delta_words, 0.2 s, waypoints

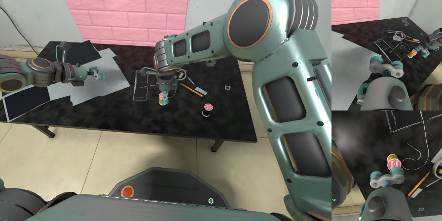R -3 538 426, -1 100 0, 1 0 100, 40. L -264 440 465, 61 56 56, 68 -2 -73, 40. Camera 611, 0 84 55, 100 0 0

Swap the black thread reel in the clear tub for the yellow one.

R down 1 L right 0
